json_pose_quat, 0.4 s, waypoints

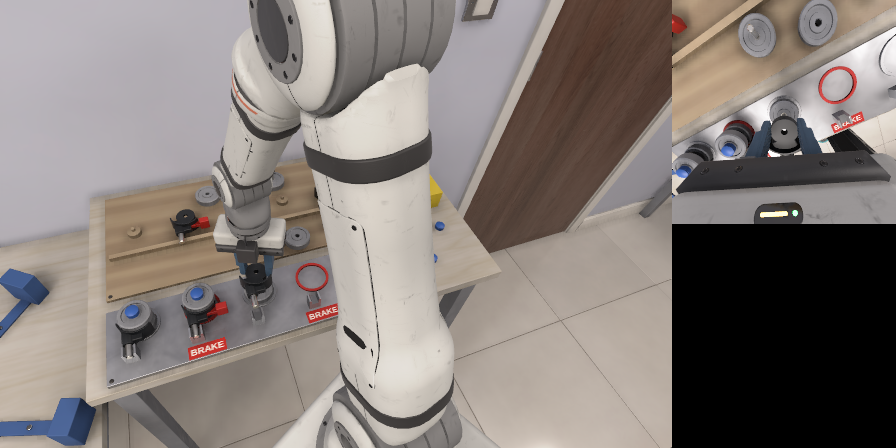R 408 -85 969, 0 0 -100, -77 -63 0, 36. Base. Camera 50 155 1594, 39 -52 -76, -74 -66 6
{"arm": {"position": [0.408, -0.085, 0.969], "rotation": [0.000, 0.904, -0.428, -0.002], "gripper": 0.036}, "base": [0.000, 0.000, 0.000]}

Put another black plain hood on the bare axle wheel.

{"arm": {"position": [0.408, -0.085, 0.963], "rotation": [0.000, 0.904, -0.428, -0.001], "gripper": 0.025}}
